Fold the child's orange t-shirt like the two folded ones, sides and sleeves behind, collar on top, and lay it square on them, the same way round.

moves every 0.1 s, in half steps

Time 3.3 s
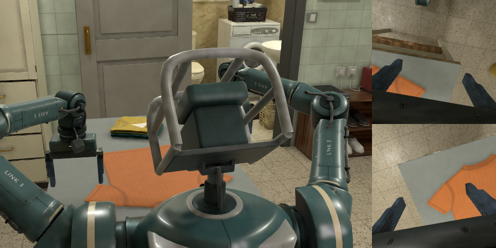C522 R534629538500600501401500484110e588587487 L429637489500600501401500483110e397579421

hold
B500499500
B501496500
B503492500
B504487500
B505483500
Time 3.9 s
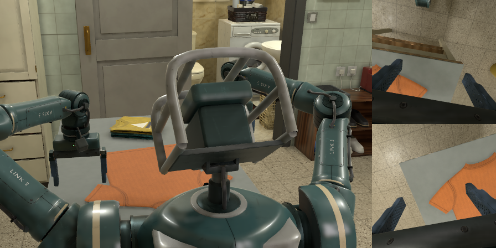C522 R536629539500600501401500484110e591587489 L432637490500600501401500483110e399579423

B506479501
B508475501
B509472501
B510469500
B510467500
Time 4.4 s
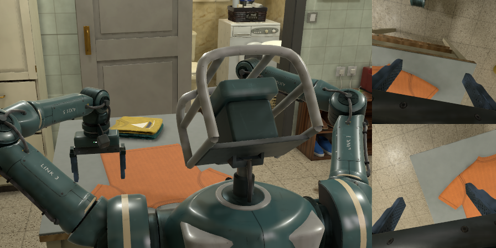C522 R549629545500600501401500484110e603587495 L444637496500600501401500483110e412579429

B511464501
B511463501
B512461501
B512461501
B512460501
